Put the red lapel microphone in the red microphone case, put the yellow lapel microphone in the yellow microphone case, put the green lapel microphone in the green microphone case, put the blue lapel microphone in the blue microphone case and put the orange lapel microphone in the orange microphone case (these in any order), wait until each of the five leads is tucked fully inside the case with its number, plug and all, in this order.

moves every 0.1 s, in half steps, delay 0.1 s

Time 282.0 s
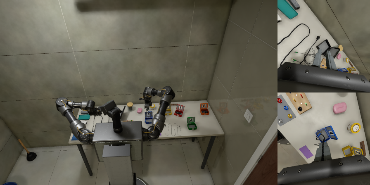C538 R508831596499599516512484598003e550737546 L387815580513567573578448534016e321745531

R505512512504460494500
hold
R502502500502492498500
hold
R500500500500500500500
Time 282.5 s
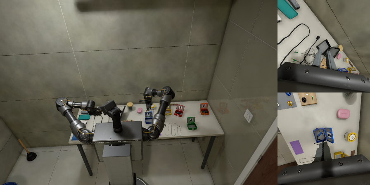C538 R509832597499598518492482598003e550737547 L387815580513567573578448534016e321745531

hold
hold
hold
hold
hold
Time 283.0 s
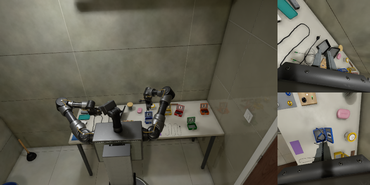C538 R509832597499598517493483598003e550737547 L387815580513567573578448534016e321745531

hold
hold
hold
hold
hold
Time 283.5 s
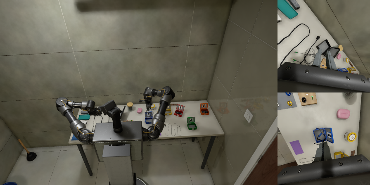C538 R509832597499598517493483598003e550737547 L387815580513567573578448534016e321745531

hold
hold
hold
hold
hold
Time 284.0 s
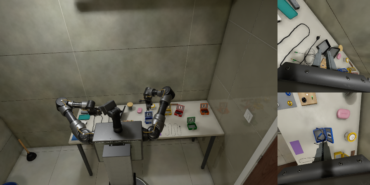C538 R509832597499598517493483598003e550737547 L387815580513567573578448534016e321745531

hold
hold
hold
R500496498
R498478496
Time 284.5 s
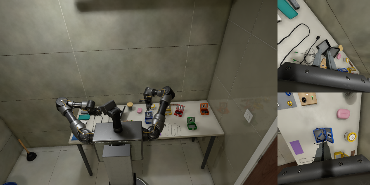C538 R509832597499598517493483598003e550737547 L387815581513567573578448534016e321745531

R496458494
R498444492
R503446490
R519462489
R536484490
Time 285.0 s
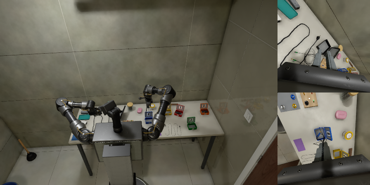C538 R510821595499598518493482598003e552731542 L387815580513567573578448534016e321745531

R546498490e543514484
R546502490
R542508492
R534514492
R520526493
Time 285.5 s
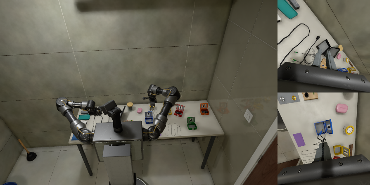C538 R521822593499598517493482598003e561734538 L387815580513567573578448534016e321745531

R508536498
R502540500500502500500
R496540502
R486538503500504502500
R476538503500506502500
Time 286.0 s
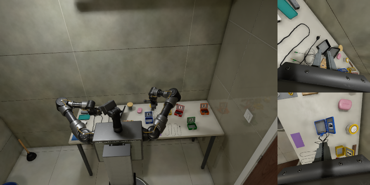C538 R521832593499599517494483598003e562740541 L387815581513567573578448534016e321745531

R472536505500508502500
R472536507500508502500
R476536507500508502500
R480536507500508502500
R484536507500510502500
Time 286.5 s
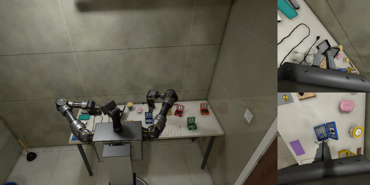C538 R514841594498599517502483599003e557746546 L387815581513567573578448534016e321745531

R484536507500512502500
R484536509500510502500
R486532507500508502500
R492518504500506500500
R498506500
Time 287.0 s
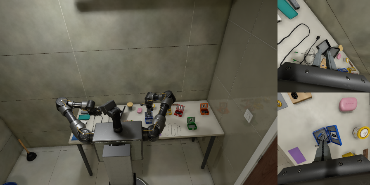C538 R511850596499599517510484598003e553752550 L387815581513567573578448534016e321745531

hold
hold
hold
hold
hold
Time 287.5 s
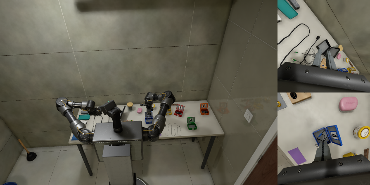C538 R511850596499599517510483598003e553752550 L387815581513567573578448534016e321745531

hold
hold
hold
hold
R500516500
